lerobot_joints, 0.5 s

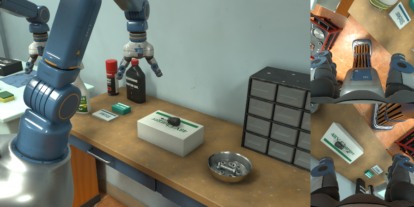R joints 30 -1 1 113 -20 60 -111, 316 -413 1249, 0 0 -100, 0 100 0, 115, tips 0 -72 116, 15 70 117, -15 70 117. L joints -37 48 -19 74 -5 67 115, 524 -27 1213, 0 0 -100, 0 -100 0, 115, tips 0 72 116, 15 -71 117, -15 -71 117. Torso joints 348. Camera -765 -394 1606, 91 -6 -41, -7 -100 -1
{"right_j1.pos": 30.4, "right_j2.pos": -1.4, "right_j3.pos": 1.1, "right_j4.pos": 112.7, "right_j5.pos": -20.1, "right_j6.pos": 60.2, "right_j7.pos": -110.6, "right_grip.pos": 100, "right_thumb_x.pos": 0.0, "right_thumb_y.pos": -71.6, "right_thumb_z.pos": 115.8, "right_index_x.pos": 15.3, "right_index_y.pos": 70.4, "right_index_z.pos": 117.4, "right_middle_x.pos": -15.3, "right_middle_y.pos": 70.4, "right_middle_z.pos": 117.4, "left_j1.pos": -37.1, "left_j2.pos": 48.4, "left_j3.pos": -19.0, "left_j4.pos": 74.3, "left_j5.pos": -4.6, "left_j6.pos": 67.0, "left_j7.pos": 115.3, "left_grip.pos": 100, "left_thumb_x.pos": 0.0, "left_thumb_y.pos": 72.0, "left_thumb_z.pos": 115.6, "left_index_x.pos": 15.2, "left_index_y.pos": -70.7, "left_index_z.pos": 117.3, "left_middle_x.pos": -15.2, "left_middle_y.pos": -70.7, "left_middle_z.pos": 117.3, "t1.pos": 347.9}

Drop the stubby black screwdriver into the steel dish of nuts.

{"right_j1.pos": 31.3, "right_j2.pos": 0.6, "right_j3.pos": 0.0, "right_j4.pos": 110.5, "right_j5.pos": -19.8, "right_j6.pos": 59.8, "right_j7.pos": -98.6, "right_grip.pos": 84, "right_thumb_x.pos": 0.0, "right_thumb_y.pos": -60.6, "right_thumb_z.pos": 115.8, "right_index_x.pos": 15.3, "right_index_y.pos": 58.4, "right_index_z.pos": 117.4, "right_middle_x.pos": -15.3, "right_middle_y.pos": 58.4, "right_middle_z.pos": 117.4, "left_j1.pos": -34.5, "left_j2.pos": 49.2, "left_j3.pos": -14.4, "left_j4.pos": 76.5, "left_j5.pos": -3.1, "left_j6.pos": 60.1, "left_j7.pos": 107.1, "left_grip.pos": 100, "left_thumb_x.pos": 0.0, "left_thumb_y.pos": 72.0, "left_thumb_z.pos": 115.6, "left_index_x.pos": 15.2, "left_index_y.pos": -70.7, "left_index_z.pos": 117.3, "left_middle_x.pos": -15.2, "left_middle_y.pos": -70.7, "left_middle_z.pos": 117.3, "t1.pos": 347.9}
